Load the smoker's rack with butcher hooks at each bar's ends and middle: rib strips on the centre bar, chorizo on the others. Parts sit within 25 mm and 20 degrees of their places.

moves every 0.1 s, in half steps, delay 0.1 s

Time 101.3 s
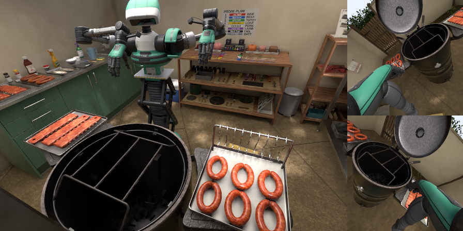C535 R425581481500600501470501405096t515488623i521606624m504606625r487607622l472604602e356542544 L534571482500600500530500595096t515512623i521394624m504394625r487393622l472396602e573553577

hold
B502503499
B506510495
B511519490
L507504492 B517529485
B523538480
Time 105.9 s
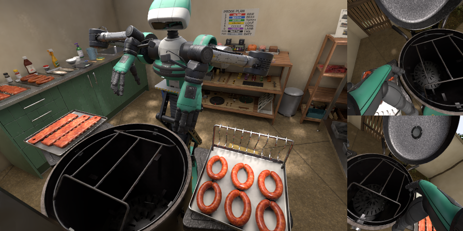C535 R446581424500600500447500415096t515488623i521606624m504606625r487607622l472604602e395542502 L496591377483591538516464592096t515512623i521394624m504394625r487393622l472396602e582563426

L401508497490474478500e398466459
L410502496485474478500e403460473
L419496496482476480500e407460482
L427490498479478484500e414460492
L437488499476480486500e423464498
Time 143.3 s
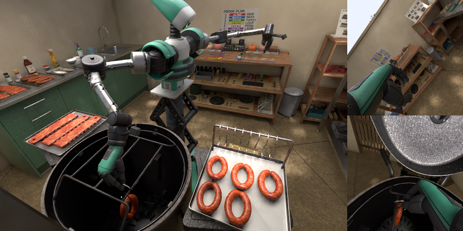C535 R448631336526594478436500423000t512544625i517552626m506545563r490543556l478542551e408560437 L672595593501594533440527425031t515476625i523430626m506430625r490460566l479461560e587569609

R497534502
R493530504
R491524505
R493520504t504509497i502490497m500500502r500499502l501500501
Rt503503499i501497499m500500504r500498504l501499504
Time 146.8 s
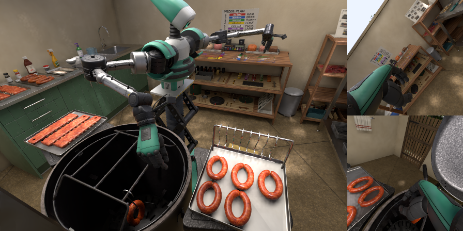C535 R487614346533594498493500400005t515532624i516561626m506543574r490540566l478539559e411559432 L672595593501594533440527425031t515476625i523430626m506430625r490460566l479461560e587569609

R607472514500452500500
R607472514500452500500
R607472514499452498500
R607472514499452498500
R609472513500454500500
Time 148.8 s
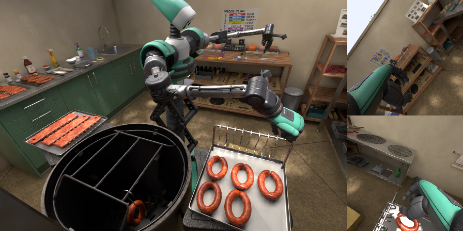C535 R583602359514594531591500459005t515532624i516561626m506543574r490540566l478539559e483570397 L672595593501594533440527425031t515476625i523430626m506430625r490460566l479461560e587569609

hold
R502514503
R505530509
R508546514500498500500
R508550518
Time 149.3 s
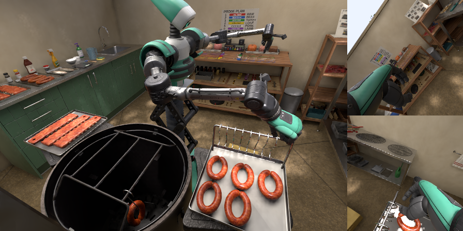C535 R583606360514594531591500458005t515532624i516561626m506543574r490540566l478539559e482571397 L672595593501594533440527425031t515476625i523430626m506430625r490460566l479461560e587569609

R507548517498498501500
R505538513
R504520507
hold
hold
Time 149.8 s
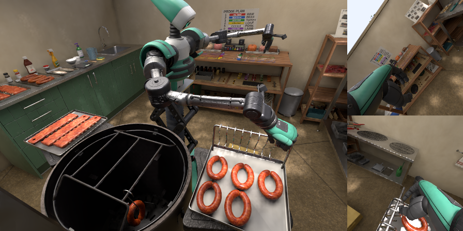C535 R585615364513594530591500460005t515532624i516561626m506543574r490540566l478539559e481575397 L672595593501594533440527425031t515476625i523430626m506430625r490460566l479461560e587569609

Rt500504500i500496500
Rt500506500i500494500
R500500500i500494500
Rt500505500i501493500
Rt500505500i501494500
Rt500505500
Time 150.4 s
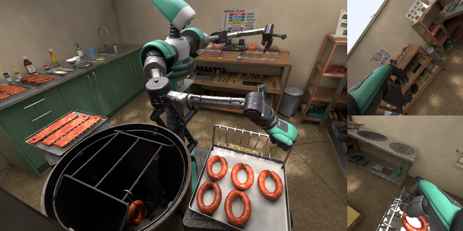C535 R585615364513594530591500460000t515538625i516555626m506543574r490540566l478539559e481575397 L672595593501594533440527425031t515476625i523430626m506430625r490460566l479461560e587569609

Rt500502499i500496499
Rt501506497i501493497m500500497r500500498l501500498
Rt501504498i501495498r500500497
Rt500506498i501494498m500500497l501500497
Rm500500497r500500497
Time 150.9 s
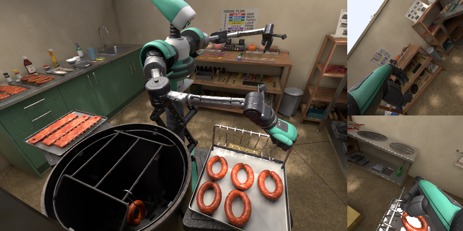C535 R585615364513594530591500460000t515540624i517550625m506544572r490540564l479539558e481575397 L672595593501594533440527425031t515476625i523430626m506430625r490460566l479461560e587569609

Rm500500497l500500498
Rm500500497r500501498l500501498
Rr500501498
R499494498m500500498
R499488498l500500499
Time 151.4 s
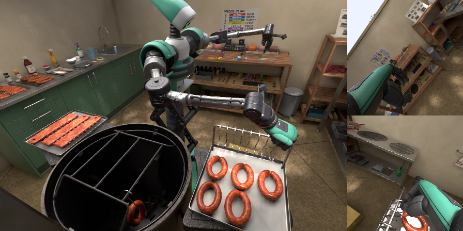C535 R585615364513594530591500460000t515540624i517550625m506544568r490541561l479540555e481575397 L672595593501594533440527425031t515476625i523430626m506430625r490460566l479461560e587569609

R498476497e497484499
R495464496
R494452490
R492446486i501494498
R490444483t501506498r499501499
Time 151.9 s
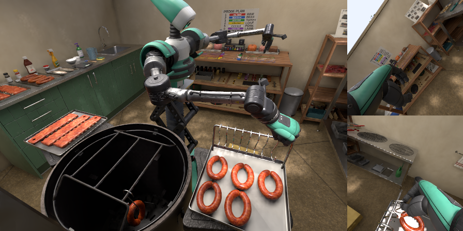C535 R584608362513594530591500460000t515540624i517550625m506544567r490541560l479540554e482572397 L672595593501594533440527425031t515476625i523430626m506430625r490460566l479461560e587569609

R486440480498500501500
R482438480497500502500
R479434484495500503500i501493498
R477428492493498504500t501507498m500501499
R479424503491496505500r500500499l500500499
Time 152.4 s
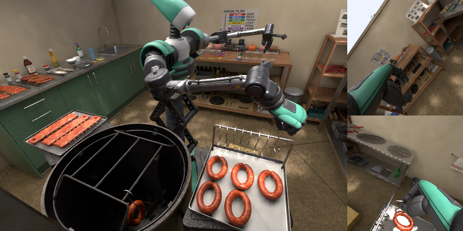C535 R580593357513595528591500459000t515540624i517550625m506544567r490542559l478540554e483566397 L672595593501594533440527425031t515476625i523430626m506430625r490460566l479461560e587569609

R480428518490492503500t501508498i501493498
R484436537492486502500t501509498
R486450556494478501500t501510497i501493497m500500499l501501499e486484499
R491464572497468502500t502510497i502491497m500500498r500501499e484484500
R494476589497460502500t502511496i502489496r500501498l500501499e490494499
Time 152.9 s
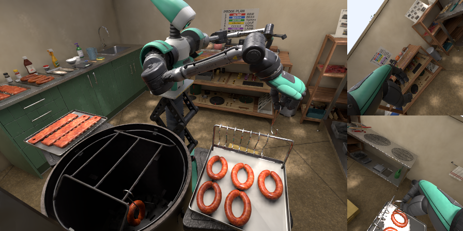C535 R576575364508597522595499469000t514541624i517550625m506545566r490542558l478541553e481561397 L672595593501594533440527425031t515476625i523430626m506430625r490460566l479461560e587569609

R499480602498454501500t502512496i502488495m500500498e497498499
R497492610501448502500t502513496i502487495l500500499e504508500
R500488616500444500500e512502500
R499490618500442500500e513500502
R500488620500442500500r500501499e524502502
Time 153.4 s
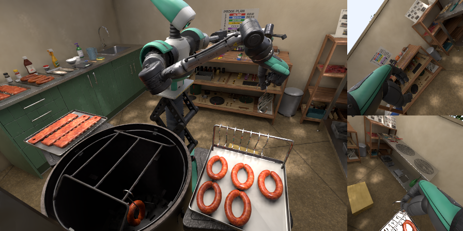C535 R574571390498598521599500510000t514541624i519549625m506545563r490543557l478541551e479561397 L672595593501594533440527425031t515476625i523430626m506430625r490460566l479461560e587570609

R499488618503442501500t502514496e531498505
R499490618501442502500e538502506
R500490620500442500500t502514495e544502509
R500488620500442500500i499487494e551498512
R499490618501444502500e553494516
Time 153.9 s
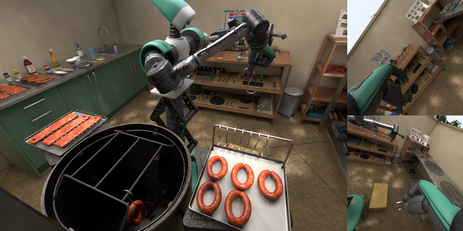C535 R573568420488598517581500559000t514541625i520549625m506545563r490543556l478541551e488560398 L672595593502594533440527425031t515476625i523430626m506430625r490460566l479461560e587569609

R498490617501448502500
R501490610500452500500 L500498500
R505492601502456499500
R510496586502466499500
R516500572500474500500
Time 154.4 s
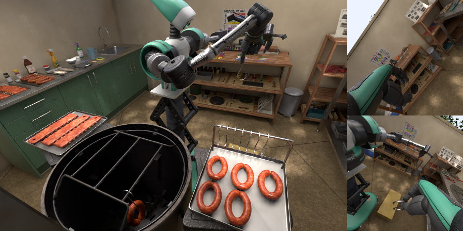C535 R573565449482598509546500589000t513542624i517549625m506545563r490543556l478541551e503559403 L672595593501594533440527425031t515476625i523430626m506430625r490460566l479461560e587569609

R520504555500482500500
R524506542501488502500
R522506526e521494516
R516504516502498499500
R509502508
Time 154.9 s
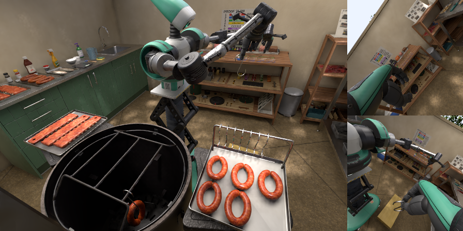C535 R579566463479598507532501595000t513542624i517549625m506545563r490543556l478541551e514558410 L672595593501594533440527425031t515476625i523430626m506430625r490460566l479461560e587569609

R505502504
R503500501
hold
hold
hold
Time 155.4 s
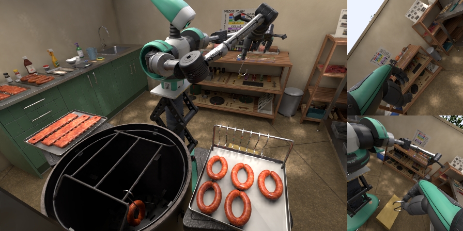C535 R580567464480598507532500595000t513542624i517549625m506545563r490543556l478541551e515557411 L672595593501594533440527425031t515476625i523430626m506430625r490460566l479461560e587569609

B499500496
B498501485
B495503469
B493504454
B491504442
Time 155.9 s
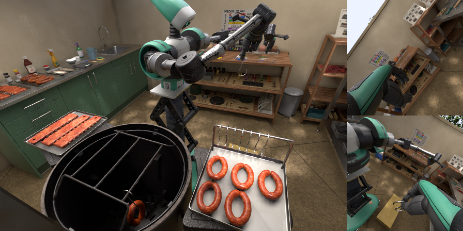C535 R577567461481598508536500593000t512542624i517549625m506545563r490543556l478541551e510557411 L674595586503594533437527428031t515476625i523430626m506430625r490460566l479461560e591569606

B490505433
B488506429
B489506429
B490505435
B491505444
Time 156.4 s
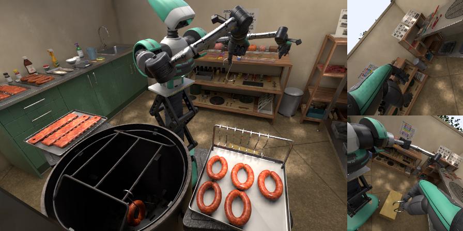C535 R558567449483598512557500582000t512542624i517549625m506545563r490543556l478541551e481557416 L682595548511594532421527445031t515476625i523430626m506430625r490460566l479461560e605569587

B493503457
B496502473
B499501488
B500500492
B500500487
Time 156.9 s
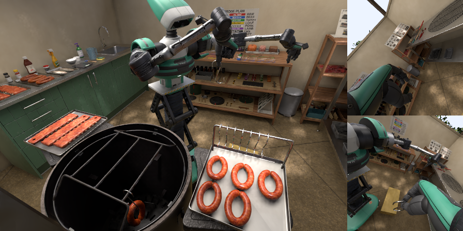C535 R546567445485598514568499574000t512542624i517549625m506545563r490543556l478541551e466557422 L682595526515594530415527456031t515476625i523430626m506430625r490460566l479461560e612569574

B500500478
B501500469
B501499460
B501499452
B501499444
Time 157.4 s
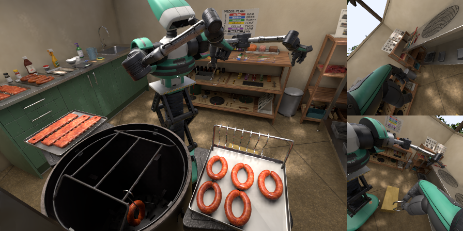C535 R539567440486598516574500567000t512542624i517549625m506545563r490543556l478541551e456557425 L682595508517594528411527464031t515476625i523430626m506430625r490460566l479461560e615569563

B501500438
B501500432
B501500426
B501499421
B501499418
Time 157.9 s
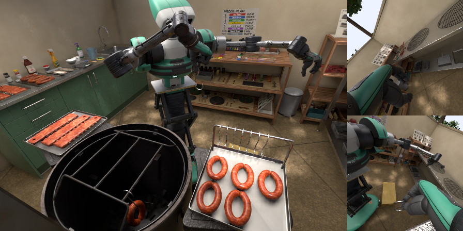C535 R517567431490598518588500548000t512542624i517549625m506545563r490543556l478541551e433557435 L672595465523594524405527485031t515476625i523430626m506430625r490460566l479461560e620569533

B502499416
B502499415
B502499414
B501500415
B501500416
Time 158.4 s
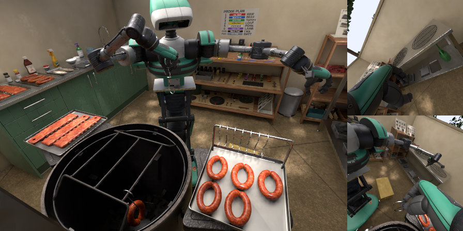C535 R487567427496598521598500520000t512542624i517549625m506545563r490543556l478541551e408557457 L644595413529594516405527514031t515476625i523430626m506430625r490460566l479461560e616569494

B501499419
B502499422
B501499427
B501499432
B501500439
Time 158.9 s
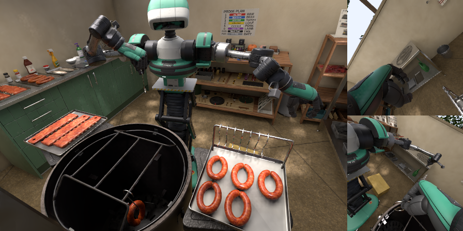C535 R458567433502598521600499491000t512542624i517549625m506545563r490543556l478541551e391557483 L605595374533594506413527541031t515476625i523430626m506430625r490460566l479461560e601569459

B501500445
B501500453
B501499461
B501500469
B500500478
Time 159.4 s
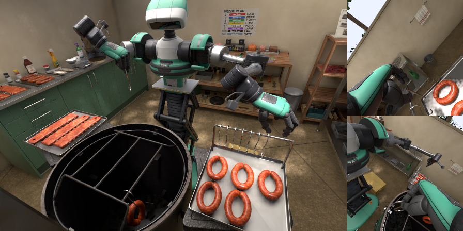C535 R441567441506598520596500472000t512542624i517549625m506545563r490543556l478541551e384557503 L574595355533594500422527557031t515476625i523430626m506430625r490460566l479461560e586569440

B500500487
hold
hold
hold
hold
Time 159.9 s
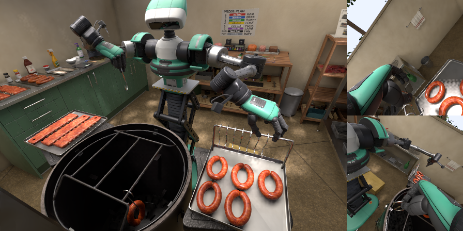C535 R437567443507598520595500468000t512542624i517549625m506545563r490543556l478541551e383557508 L566595351533594499425527560031t515476625i523430626m506430625r490460566l479461560e582569436

L502510499501500502500
L505524497503498505500
L512548493509496511500
L516570488512496516500
L519588485514494520500
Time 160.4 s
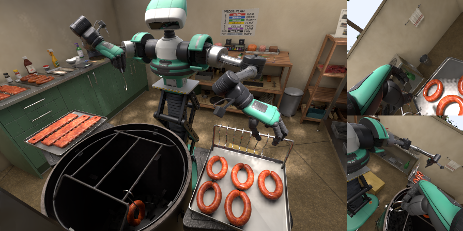C535 R437567443507598520595500468000t512542624i517549625m506545563r490543556l478541551e383557508 L567601351530596502423523560031t515476625i523430626m506430625r490460566l479461560e582570436

L519596485513494523500
L518592487512494521500
L518580487511494519500
L513556490508496514500
L509534495505498509500
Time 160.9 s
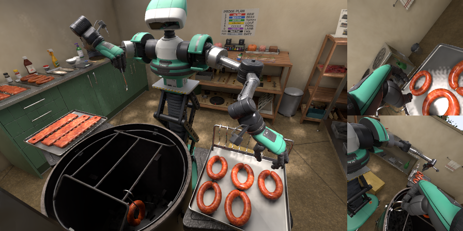C535 R437567443507598520595500468000t512542624i517549625m506545563r490543556l478541551e383557508 L571624348512598515418501557031t515476625i523430626m506430625r490460566l479461560e579575434

L503516498
hold
hold
hold
hold
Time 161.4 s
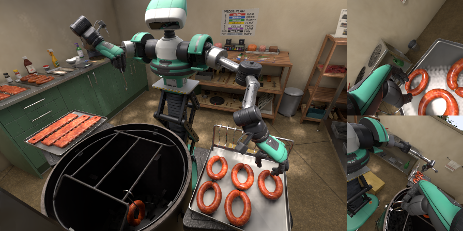C535 R437567443507598520595500468000t512542624i517549625m506545563r490543556l478541551e383557508 L572629347508598518417496556031t515476625i523430626m506430625r490460566l479461560e578576434

hold
L498498501
hold
hold
L500498500
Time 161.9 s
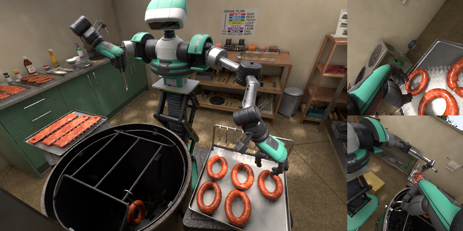C535 R437567443507598520595500468000t512542624i517549625m506545563r490543556l478541551e383557508 L572629347508598517417497556031t515476625i523430626m506430625r490460566l479461560e578576434

hold
L500502500
L502514503
L504532507
L505550509
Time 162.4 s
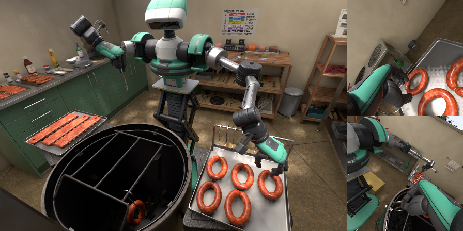C535 R437567443507598520595500468000t512542624i517549625m506545563r490543556l478541551e383557508 L572631347508598517417497556031t515476625i523430626m506430625r490460566l479461560e578577434

L508560509
L509550504e501506502
L511536498
L508526498
L504522500
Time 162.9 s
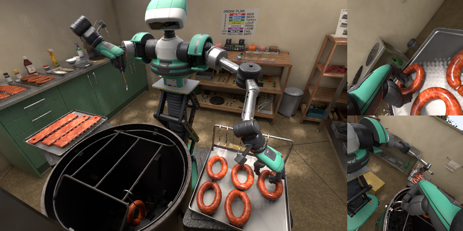C535 R437567443507598520595500468000t512542624i517549625m506545563r490543556l478541551e383557508 L574643348508598518417496556031t515476625i523430626m506430625r490460566l479461560e578579434

L504514500
hold
hold
Lt500496500i500503500m500503500
Lt500494500i500506500m500505500
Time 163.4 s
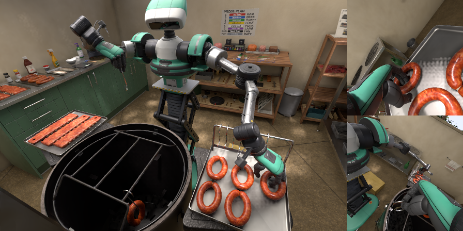C535 R437567443507598520595500468000t512542624i517549625m506545563r490543556l478541551e383557508 L575645348508598517417497556031t515476625i523431626m506430625r490460566l479461560e578580434

Lt500494500m500505500
Lt500494500i500506500m500505500
Lt500500499i500506500m500501500
Lt501495498i500503499m500502499
Lt501488497i499505498m500505498r500500498l500499498
